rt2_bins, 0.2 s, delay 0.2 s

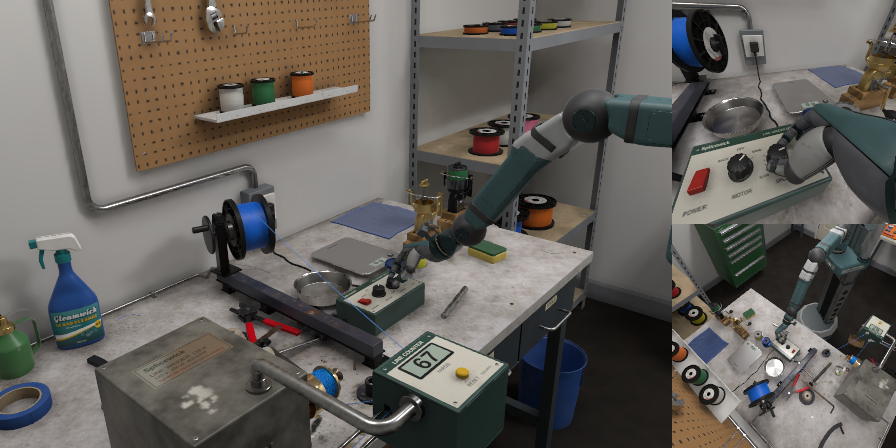R 649 448 877, 3 63 -77, 99 -13 -7, 13, tips 16 27 124, 18 64 125, 7 45 63. Base. Camera -545 971 1546, 88 -28 -37, -31 -95 -3

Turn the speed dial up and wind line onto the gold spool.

0 128 128 128 128 128 128 255 127 129 127 128 128 128 128 128 128 128 128 128
